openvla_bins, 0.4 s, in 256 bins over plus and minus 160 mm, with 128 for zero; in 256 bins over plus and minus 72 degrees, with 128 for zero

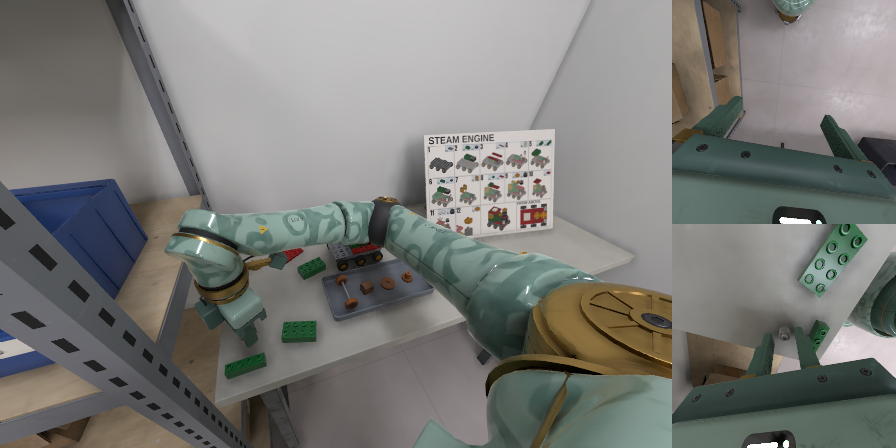R -165 194 405, -1 82 57, 76 38 -53, 30. L -401 420 -108, 1 81 59, 20 58 -79, 110. Base. Head -42 36. Camera 428, 0 -81 -59

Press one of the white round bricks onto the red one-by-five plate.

128 135 133 129 129 127 69 128 128 128 128 128 128 255 128 128 128 128 128
